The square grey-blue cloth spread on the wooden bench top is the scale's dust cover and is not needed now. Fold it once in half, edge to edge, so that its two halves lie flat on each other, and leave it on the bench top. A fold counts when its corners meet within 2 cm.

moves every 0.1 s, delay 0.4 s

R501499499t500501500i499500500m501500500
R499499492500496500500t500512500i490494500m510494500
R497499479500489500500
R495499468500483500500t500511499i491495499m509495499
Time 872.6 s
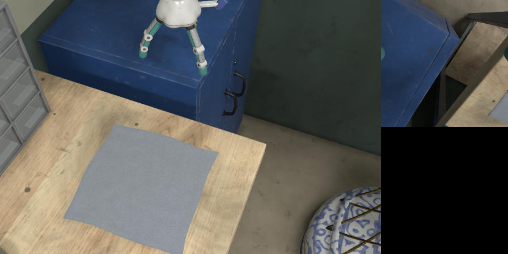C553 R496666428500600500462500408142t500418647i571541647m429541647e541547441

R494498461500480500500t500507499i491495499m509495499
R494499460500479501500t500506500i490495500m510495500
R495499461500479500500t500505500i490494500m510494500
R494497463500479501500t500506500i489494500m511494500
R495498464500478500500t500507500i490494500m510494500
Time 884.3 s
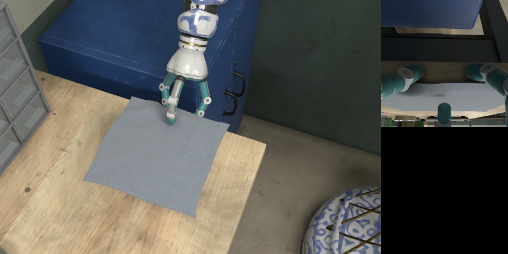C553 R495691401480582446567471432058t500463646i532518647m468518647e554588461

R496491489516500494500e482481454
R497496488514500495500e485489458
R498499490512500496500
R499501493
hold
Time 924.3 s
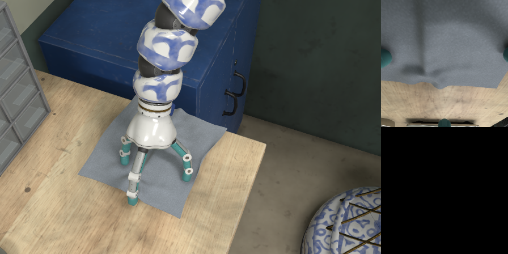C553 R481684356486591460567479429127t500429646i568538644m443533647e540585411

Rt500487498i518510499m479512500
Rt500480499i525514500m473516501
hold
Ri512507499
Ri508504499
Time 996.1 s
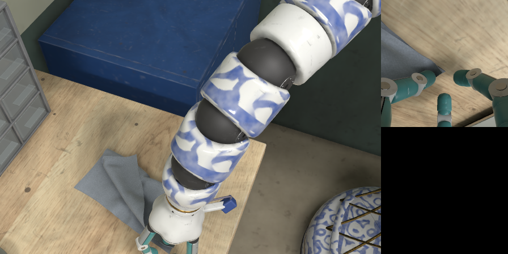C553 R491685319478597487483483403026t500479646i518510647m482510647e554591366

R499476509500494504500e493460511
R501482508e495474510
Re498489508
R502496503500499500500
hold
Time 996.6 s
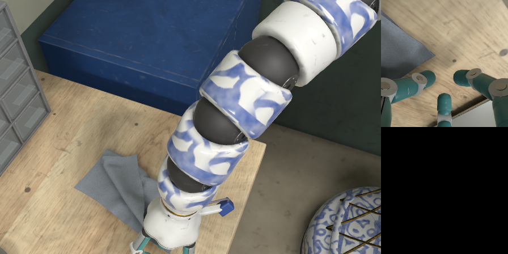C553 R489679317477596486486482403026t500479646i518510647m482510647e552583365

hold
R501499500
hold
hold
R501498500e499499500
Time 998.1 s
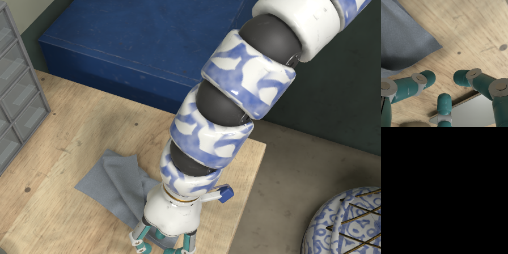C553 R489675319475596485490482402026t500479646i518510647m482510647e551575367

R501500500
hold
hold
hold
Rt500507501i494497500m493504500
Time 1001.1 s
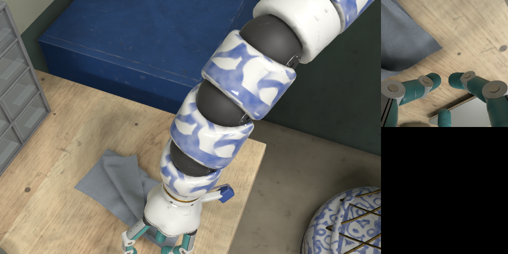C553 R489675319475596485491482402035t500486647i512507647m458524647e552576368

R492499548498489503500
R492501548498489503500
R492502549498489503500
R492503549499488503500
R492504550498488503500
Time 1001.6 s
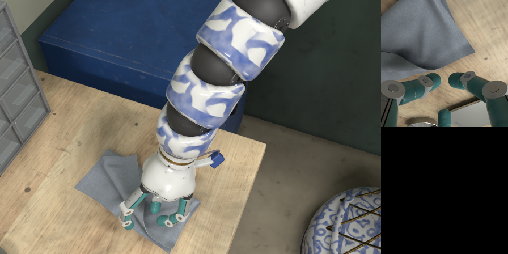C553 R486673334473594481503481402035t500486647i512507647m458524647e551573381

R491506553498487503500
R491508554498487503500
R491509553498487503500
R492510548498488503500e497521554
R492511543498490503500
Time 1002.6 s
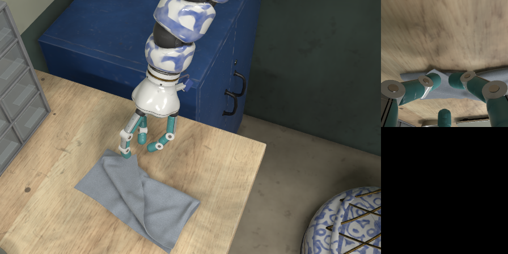C553 R479679374473591468536479409035t500486647i512507647m458524647e549585427

hold
hold
R501501499
hold
hold
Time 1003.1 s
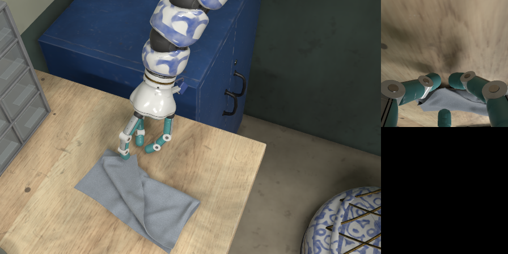C553 R477686377474591467539478410035t500486647i512507647m458524647e547592430

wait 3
R501499499
hold
hold
R497501495
R494502492
R492502490
R493501490
R493499492500500501500t500499501i500499500
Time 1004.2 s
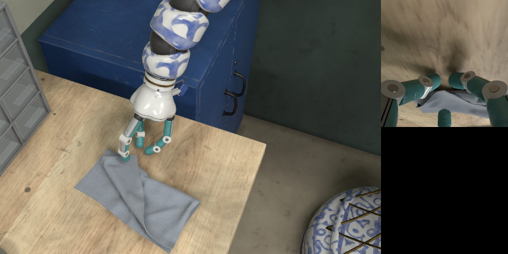C553 R477686376474591467539479410035t500486647i512507647m458524647e547592430

R495498492t500497501i500499500
R495496493t500496502
R496494493t500495503i500500501
R495493494
R496492495
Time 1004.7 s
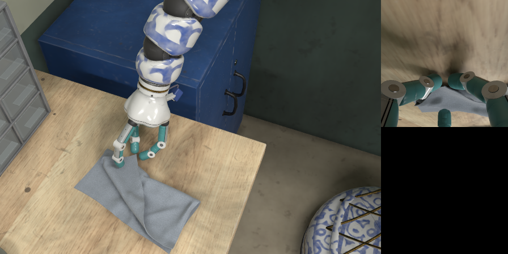C553 R474687373474591467539479410033t500488646i512507646m458524647e544593427

Rt500502499
Rt500503498i500500499
R500498498t500503498
hold
hold
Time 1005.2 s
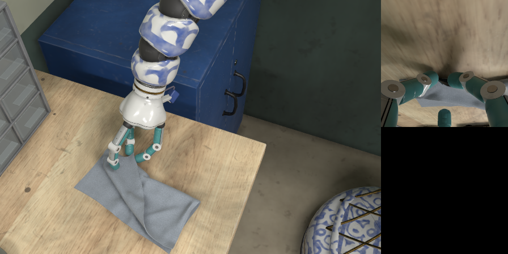C553 R472685371474591467539479410037t500483649i512506647m458524647e543593425

hold
R500499497
R499499495
R497499493
R496499494
R497499496
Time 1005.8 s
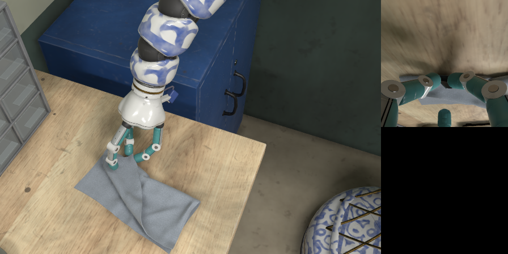C553 R472685370473591467539479410034t500486647i512506646m458524647e543593424

hold
hold
hold
hold
hold
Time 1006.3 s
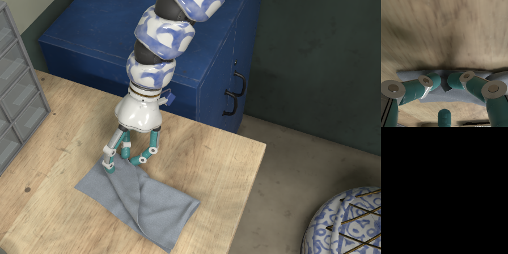C553 R470684368473591467539479410034t500486647i512506646m458524647e542593423

hold
R500501498
R500502497
R500503497
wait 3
R501499499
hold
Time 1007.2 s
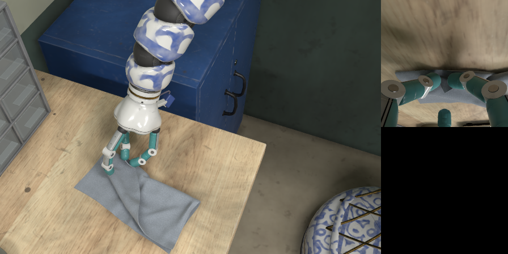C553 R470685368473591467539479410034t500486647i512506646m458524647e542594422

hold
Rm509495500
Rm508495501
Rm508495501
Rm508495501
Rm509495500
Rm509495500
Rm510495499
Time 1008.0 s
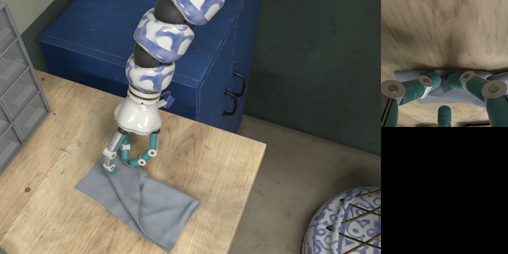C553 R470685367473591467539479410029t500486647i512506646m465520648e542594422

Rm510495499
Rm508495499
hold
hold
hold
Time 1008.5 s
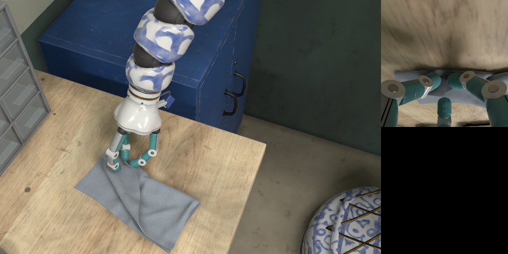C553 R470685367473591467539479410019t500486647i512506646m478513648e542594422

Rt500505500i496498501m505497500
hold
Rt500505500i495498500m505497500
Rt500506499i494497499m506497499
Ri494497499m506497499
Rt500505500
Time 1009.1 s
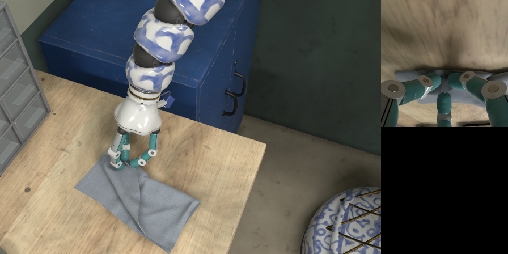C553 R470685367473591467539479410014t500487647i511506647m484509647e542594422

Rt500505500i494496499m505497500
Rt500506499m506497499
Rt500506499m507496499
Rt500507497i491494495m508495496
Rt500516491i480488486m519489487
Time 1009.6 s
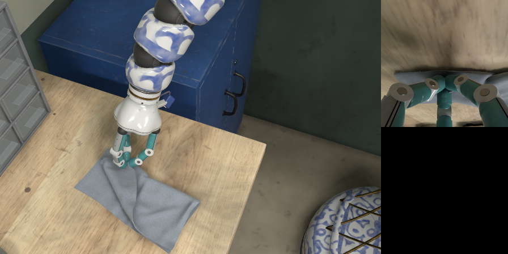C553 R470685367473591467539479410001t500493647i506504648m490505647e542594422

Rt500524484i470482475m529483477
Rt500527482i467480472m532482474
hold
Ri468480472
hold
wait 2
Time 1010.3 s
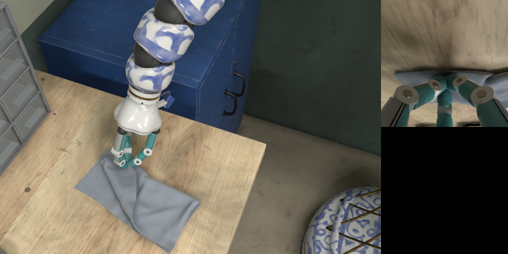C553 R470685367473591467539479410000t500496648i505505649m492505648e542594422

Rm530484475
hold
R501496499500501500500
R501492499500502500500
R500484497500505500500
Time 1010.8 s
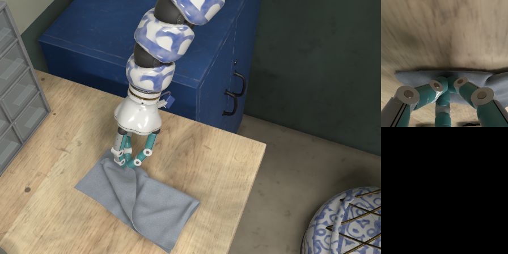C553 R470685368473590467539479410000t500498647i504507649m493501647e542594422

R498479495500507500500
R495476494500508501500
R492477494499509501500e502489496
R490480493498510502500e501494494
R489483493498510502500e501498495
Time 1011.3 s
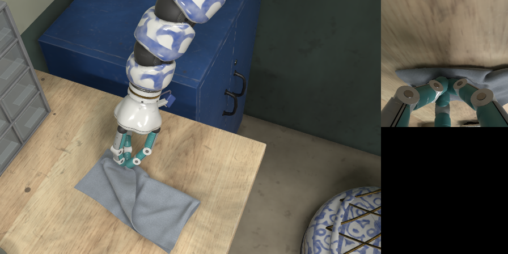C553 R470684367473591467537479410000t500498647i502507648m492502648e542592421

R492488494499508502500e501500494
Re501502497
Rt500498499i502495498m503501499
Ri502496498m503502499
Rt500498499i502496498m503502499
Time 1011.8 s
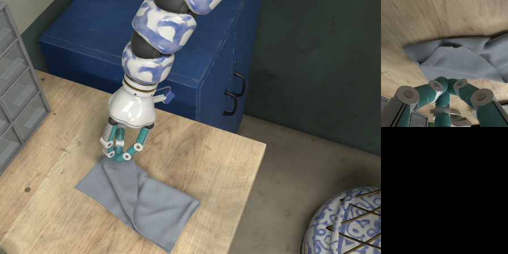C553 R467675365467589470525478406000t500498647i502507648m492502648e543586418

Rt500502498i496495497m507500497
Rt500504497i494495496m508498496
R505500502501498498500t500503498i496496497m506499497
R512501507504495494500t500496499i502500498m500502498
R520506512507493492500t500489500i509504499m494506499
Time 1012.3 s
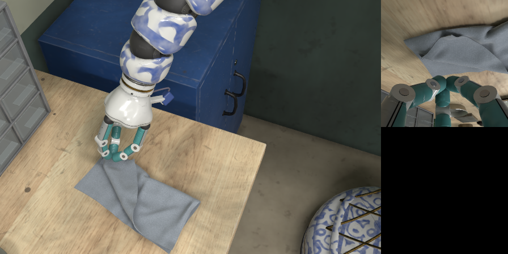C553 R465673364465589471521478405000t500494647i506506648m491503648e543587417

R526512516509492491500t500487500i511505499m492507499
R525517515509492491500
R521522513508494492500
R514520508506496493500i502500501
R507513504504498496500
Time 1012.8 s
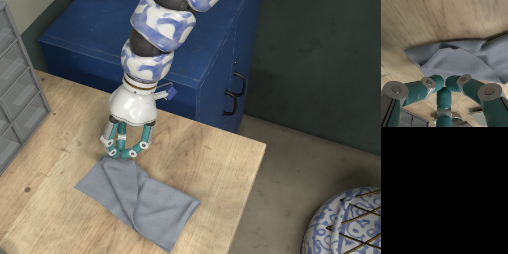C553 R469675367472592474525481405008t500488646i509507646m489506646e543587418

Rt500501500i500499500m501499500
hold
hold
R501499500
Rt500505500i496497500m492504500
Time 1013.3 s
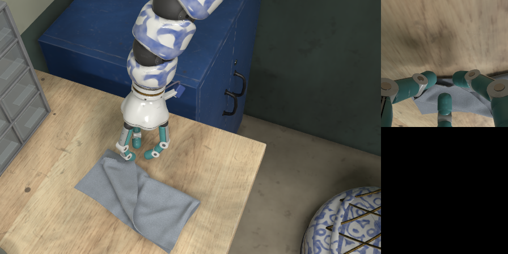C553 R476682371482596481530487406023t500481646i516510647m483510646e542589417

Rm493504500
Rm492504500
Ri498499500m491505501
Rm491506501
Rm491506500
Rm491505500
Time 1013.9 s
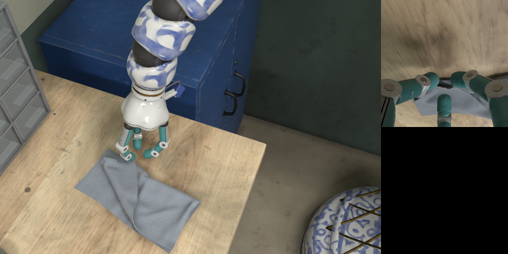C553 R476683372482597481530487406020t500485646i514508647m480512646e542589417

Rm491505500
hold
hold
hold
hold
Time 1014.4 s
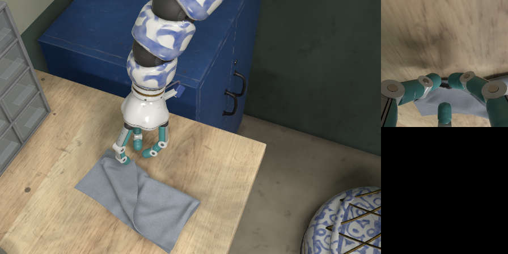C553 R476682372482597481530487406027t500486646i512507647m468519647e542589417

R499504497
R497509495
R495510493
R493506493
R493502492
R493499492
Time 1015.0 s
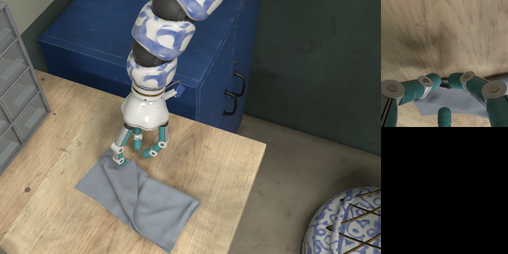C553 R476683371482597481530487406032t500486646i512507647m461522647e542589417

R494497493
R495494493
R495492494
R495490494
R495490494
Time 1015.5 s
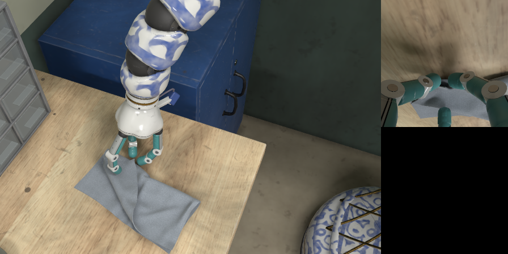C553 R473685369483597481530487406032t500486646i512507647m461522647e540593414

R495490494
R496496496501500500500
R497503496501500499500
R498509496502500499500
R498511498502500499500
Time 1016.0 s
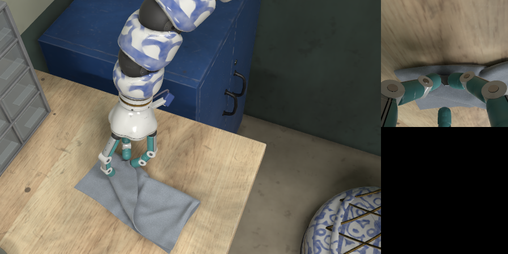C553 R471682366483597481530487406032t500486646i512507647m461522647e538594410

R500509498502500499500
hold
R502502500
hold
hold
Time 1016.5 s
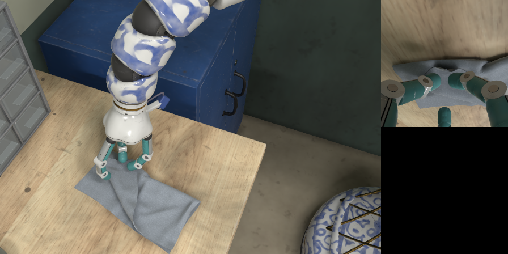C553 R469684364484597482530488405032t500486646i512507647m461522647e537596407

hold
R501493500t500488501i510506500m517490500
R502488500500501500500
R503486501500507499500t500490500
R504488501499514498500
R504491502499519498500
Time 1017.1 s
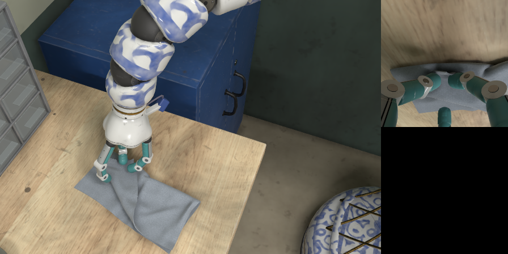C553 R469685364485597484530489405032t500486646i512507647m462522647e537597406

R504492502499522498500
R504492502499523498500
R505493501499523497500
R505493502500522497500e499479489
R504492501500522497500e499485493
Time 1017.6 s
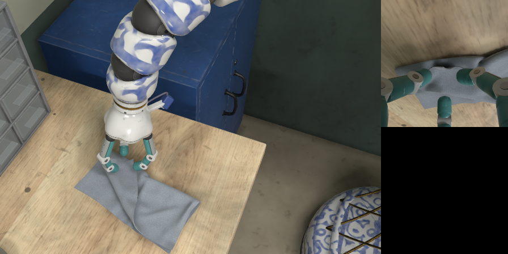C553 R470681365484598485518488402034t500474646i522512647m478513647e537593406

R504495501499522497500
R504499500499522497500
R503500500499522497500
R502499500499522498500
R501498500498523498500
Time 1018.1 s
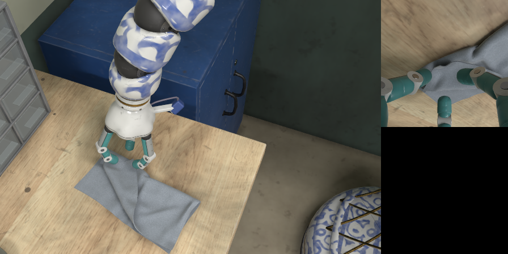C553 R471678366483598489485487402034t500474646i522513647m478512647e537584403

R501498500498523498500
R501499500498522498500
R501500500499521498500
R502500500500515498500
Re500509502
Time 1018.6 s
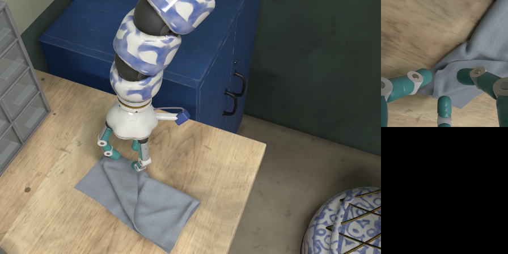C553 R472678366484598492455486412034t500474646i522513647m478512647e537581400

Re501508504
R501499500
hold
hold
R501498499
